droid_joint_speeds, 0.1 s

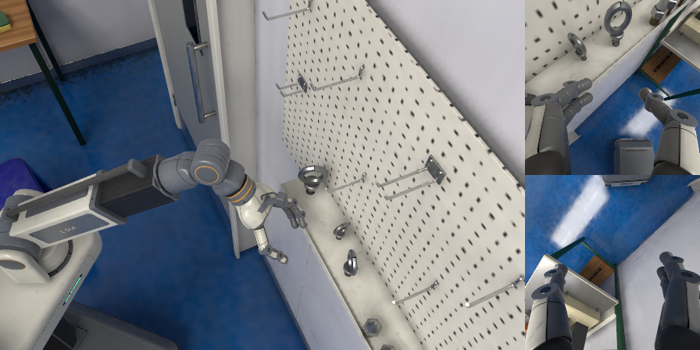R joints 0 113 265 0 -113 -90, 683 -170 1219, 0 0 -100, 0 100 0, 126, tips 0 -75 146, 12 74 147, -12 74 147. L joints 20 123 126 15 -83 72, 648 319 1312, 67 -3 -74, -4 -100 0, 67, tips 0 47 146, 12 -36 147, -12 -36 147. Torso joints 691. Camera 751 -116 2254, -19 50 -85, 93 36 0

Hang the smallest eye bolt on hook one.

[0.00, 0.00, 0.002, 0.00, 0.00, 0.00, 0.00, 0.000, 0.000, 0.000, 0.000, 0.000, 0.000, 0.000, 0.000, 0.000, 0.21, -0.14, 0.116, 0.21, 0.20, -0.27, 0.60, 0.000, -0.022, 0.000, 0.000, 0.000, 0.000, 0.000, 0.000, 0.000, 0.000]
